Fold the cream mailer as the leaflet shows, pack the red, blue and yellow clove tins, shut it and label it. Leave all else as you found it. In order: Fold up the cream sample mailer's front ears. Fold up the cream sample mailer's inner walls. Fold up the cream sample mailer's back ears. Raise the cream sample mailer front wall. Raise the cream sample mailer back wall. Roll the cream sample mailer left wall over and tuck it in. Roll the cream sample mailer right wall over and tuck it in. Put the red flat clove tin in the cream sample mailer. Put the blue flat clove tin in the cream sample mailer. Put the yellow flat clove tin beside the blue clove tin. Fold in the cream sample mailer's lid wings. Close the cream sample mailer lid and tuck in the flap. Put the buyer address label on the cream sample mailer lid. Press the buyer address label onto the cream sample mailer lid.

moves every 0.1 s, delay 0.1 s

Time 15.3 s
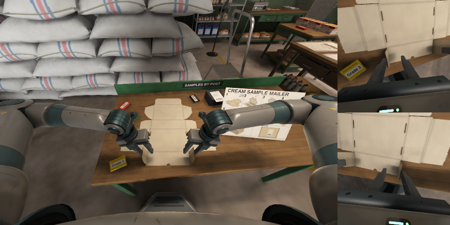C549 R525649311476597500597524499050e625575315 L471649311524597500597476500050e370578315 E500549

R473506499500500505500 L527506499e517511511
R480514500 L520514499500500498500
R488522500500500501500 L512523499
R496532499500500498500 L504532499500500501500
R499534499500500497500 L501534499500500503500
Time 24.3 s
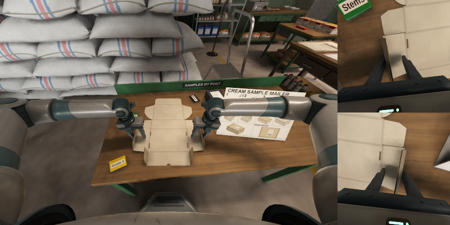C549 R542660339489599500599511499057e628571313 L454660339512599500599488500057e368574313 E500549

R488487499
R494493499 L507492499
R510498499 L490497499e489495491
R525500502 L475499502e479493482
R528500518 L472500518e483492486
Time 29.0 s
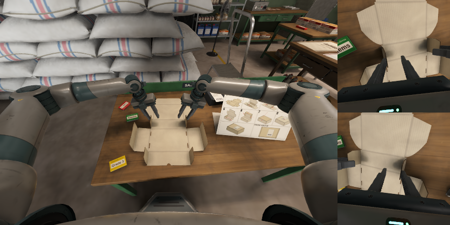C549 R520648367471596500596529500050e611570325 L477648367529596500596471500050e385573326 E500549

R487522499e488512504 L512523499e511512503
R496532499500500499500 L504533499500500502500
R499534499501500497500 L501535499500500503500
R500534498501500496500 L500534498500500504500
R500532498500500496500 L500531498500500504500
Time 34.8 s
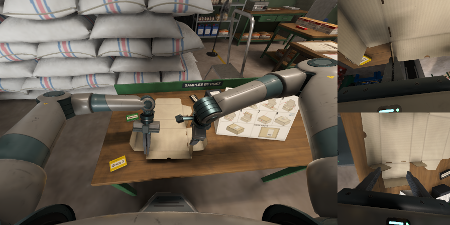C549 R529636329501597524512476597088e610551328 L469654313494580440600505496002e394581329 E500549

R498505497502492498500 L500501511476500500500e529518506
R499510503 L500502511477499500500e531518506
R499516508 L500504510477500500500e535515507
R500520510 L500505510478499500500e537514507
R500521510 L500505506484499500500e528509505
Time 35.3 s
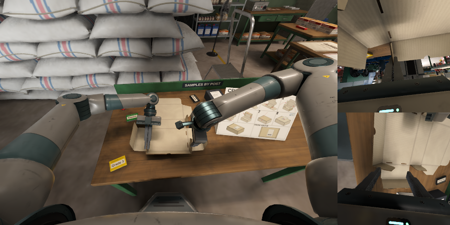C549 R529639328500597526500474597088e608552329 L469652318492556417600504493002e405587331 E500549

R500519508 L500506502
R499514507
R499509504
R500504503
R500503504501500500500 L500506497501500500528
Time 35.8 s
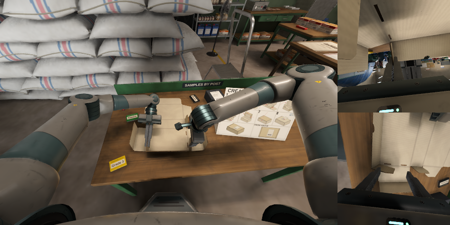C549 R529646332500597525500475597088e608556329 L469652320493543410600503493002e413588333 E500549

hold
hold
hold
R501503501 L500498502
R500503505503500500500 L501490518503499500500e509483508
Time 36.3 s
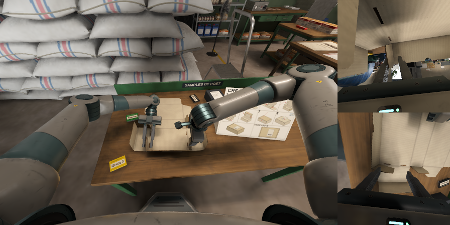C549 R529646332500597525500475597088e609556328 L469653319492544410600503493030e412589333 E500549

R500503509 L502483537505499499500e518473513
R500504512504500500500 L500483555511498499500
R501504514504500500500 L498490564515497498516
R501505513505500500500 L494501568519496497500
R501505513 L494508569521495496500
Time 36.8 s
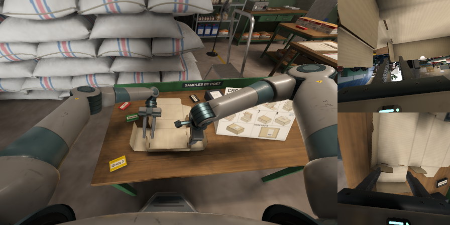C549 R529646335500596526500474596088e608556328 L469649334495551414600502495046e417580336 E500549

R501505510504500500500 L495516568522496496500e518489506
R501505508504500500500 L497522568523497495500e522492506
R501505505 L499526568524499495500
L500527565523499495500
L500520547517500497500
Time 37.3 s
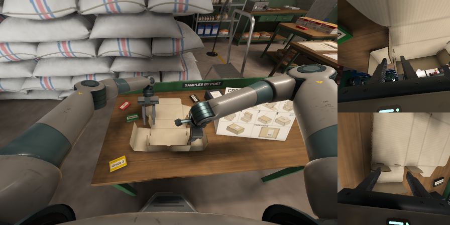C549 R529646339500596530500470596088e609557328 L468656364504576435600496500046e425576339 E500549

hold
L500505509
hold
hold
L500499499501500500500
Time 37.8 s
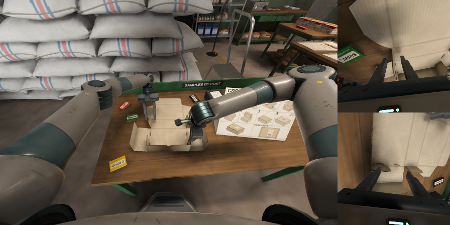C549 R529646339500596530500470596088e609557328 L468661373505582443600493500046e428577339 E500549

hold
hold
hold
L500501501500500504460
L501501503500500507460
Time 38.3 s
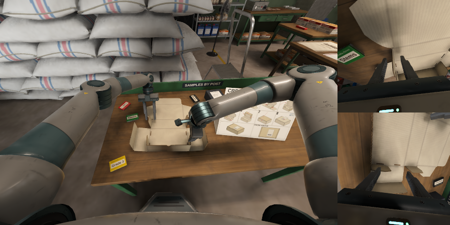C549 R529646339500596530500470596088e609557328 L468661373505583444600493500046e428577339 E500549

L502501503500500507460
L502500501500500504487
hold
L499500499501500501500
L499498498505500501500
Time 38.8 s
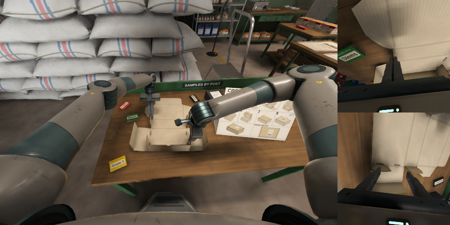C549 R529646339500596530500470596088e609557328 L469661374500583444600500500002e433577339 E500549

L499495496511500501500
L499493494516500500500
L499491492520500500500e442470496
L499490491523500500500e443468493
L499490489525500500500e448467492
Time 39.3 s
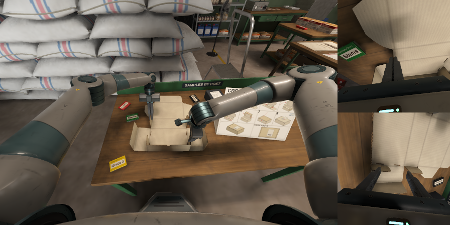C549 R529646339500596530500470596088e609557328 L469659373499590456600501500002e420571339 E500549

L499490488526500499500
L499490487526500499500
L500491486526501499500
L500492486526501500500
L501493485526501500500
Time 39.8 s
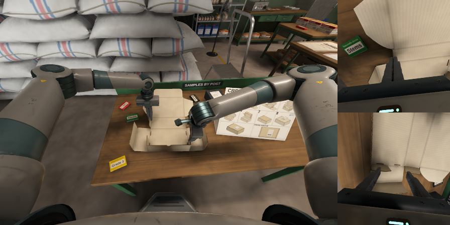C549 R529646339500596530500470596088e609557328 L468656369499599489600501501002e401558335 E500549

L501494484525501500500
L501495484525501500500
L501496483524501499500
L501498483524501500500
L501499483524502500500e498515498
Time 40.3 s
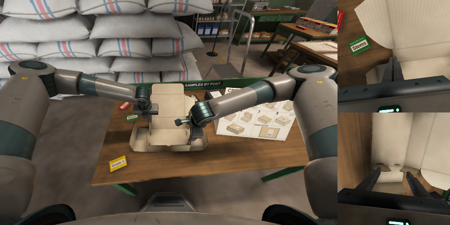C549 R529646339500596530500470596088e609556328 L468653364499597526600501501002e392555332 E500549

L501501483524501500500
L501502483524501500500
L501503483524501501500
L502504483524501501500
L502505484524501501500e518542501
